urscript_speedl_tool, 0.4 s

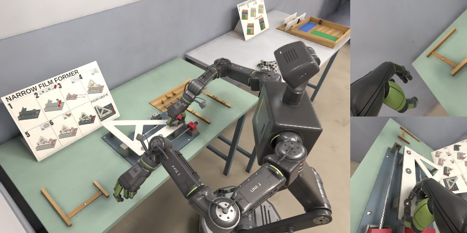R 45 910 951, 0 100 0, -89 0 -45, 8, tips 18 30 106, 18 62 108, 6 45 65, -10 42 57, -22 41 52. L -133 842 516, -11 98 -15, 79 18 59, 43, tips 15 -18 124, 24 -75 126, 6 -76 125, -10 -40 66, -21 -39 59. Base. Camera 980, 3 67 75, 100 -5 0

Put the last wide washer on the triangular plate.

speedl(in_tool([0.000, 0.000, 0.000, 0.00, 0.00, 0.00]), a=5) # right
rq_move(232) # right
set_thumb([0.001, -0.006, 0.003]) # right
set_index([-0.002, 0.013, 0.005]) # right
set_middle([0.000, 0.000, 0.000]) # right
set_ring([0.000, 0.000, 0.000]) # right
set_little([0.000, 0.000, 0.000]) # right
speedl(in_tool([0.000, 0.000, 0.000, 0.00, 0.00, 0.00]), a=5) # left
rq_move(142) # left
set_thumb([0.000, 0.000, 0.000]) # left
set_index([0.000, 0.000, 0.000]) # left
set_middle([0.000, 0.000, 0.000]) # left
set_ring([0.000, 0.000, 0.000]) # left
set_little([0.000, 0.000, 0.000]) # left
set_base([0.000, 0.000, 0.000])
